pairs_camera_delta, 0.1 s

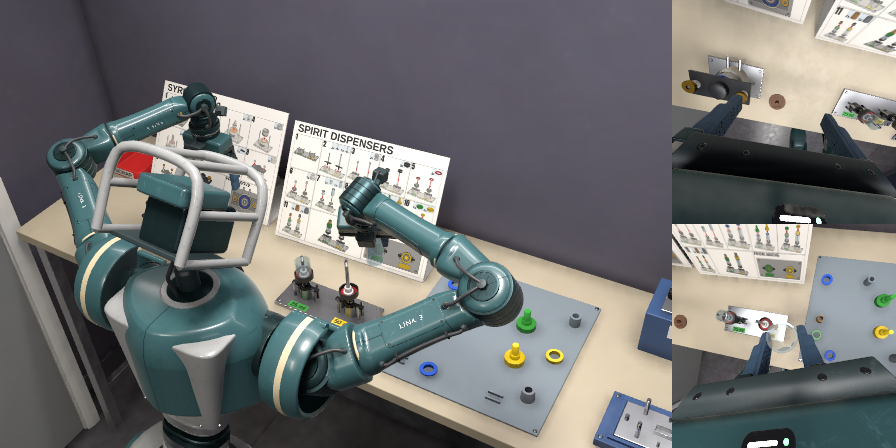R 75 31 1581, 15 36 92, 98 5 -18, 35. L -283 -109 1862, 7 78 62, 85 28 -45, 110. Base. Camera 2175, -7 -78 -62

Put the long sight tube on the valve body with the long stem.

R: position x=-43 y=-13 z=+23 rotation rx=+0.2 ry=-0.3 rz=+0.1 grip=-4 | L: position x=+0 y=+0 z=+0
